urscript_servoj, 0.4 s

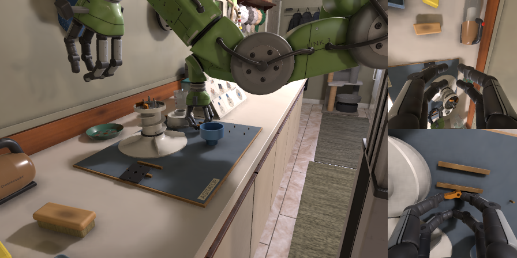R joints 1 -16 62 52 138 122 -54, 488 -202 940, 0 0 -100, -98 -18 0, 27, tips 18 -21 146, 18 22 146, -18 6 141, -18 -6 141. L joints 17 -33 96 75 130 145 -70, 491 288 1233, 47 0 -88, 88 0 47, 16, tips 19 16 146, 18 -16 146, -18 -16 146, -18 16 146. Torso joints 847. Base. Camera 50 659 1299, 44 -82 -36, -89 -46 -3
servoj([0.0129, -0.2812, 1.0879, 0.9156, 2.4060, 2.1341, -0.9346]) # right
rq_move(200) # right
set_thumb([0.018, -0.021, 0.146]) # right
set_index([0.018, 0.022, 0.146]) # right
set_middle([-0.018, 0.006, 0.141]) # right
set_ring([-0.018, -0.006, 0.141]) # right
servoj([0.2979, -0.5706, 1.6815, 1.3121, 2.2739, 2.5368, -1.2233]) # left
rq_move(222) # left
set_thumb([0.019, 0.016, 0.146]) # left
set_index([0.018, -0.016, 0.146]) # left
set_middle([-0.018, -0.016, 0.146]) # left
set_ring([-0.018, 0.016, 0.146]) # left
set_torso([0.847])
set_base([0.000, 0.000, 0.0000])

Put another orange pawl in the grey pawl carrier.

servoj([0.0098, -0.2921, 1.1103, 0.9142, 2.3955, 2.1515, -0.9767]) # right
rq_move(228) # right
set_thumb([0.018, -0.014, 0.144]) # right
set_index([0.018, 0.011, 0.143]) # right
set_middle([-0.018, 0.012, 0.144]) # right
set_ring([-0.018, -0.012, 0.144]) # right
rq_move(221) # left
set_middle([-0.018, -0.017, 0.146]) # left
set_ring([-0.018, 0.016, 0.147]) # left
set_base([0.000, 0.000, 0.0003])
